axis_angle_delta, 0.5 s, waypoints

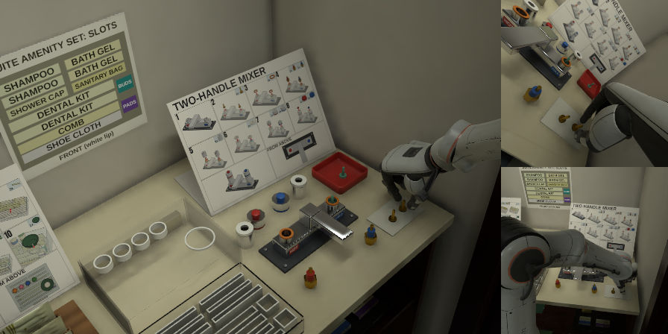R 516 -273 41, 0 -24 -97, 100 1 -1, 7, tips 21 46 177, 22 86 179, 9 62 106, -14 57 94, -31 55 84. Base. Camera -11 595 964, 61 -47 -64, -64 -76 -6

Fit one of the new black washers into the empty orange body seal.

position: 0.0 0.0 0.0; rotation: -0.40 -0.91 -0.06 0.2; gripper: 0.0; thumb: 0.0 0.6 0.0; index: 0.1 -0.7 0.0; middle: 0.0 0.0 0.0; ring: 0.0 0.0 0.0; little: 0.0 0.0 0.0
base: 0.0 0.0 0.0
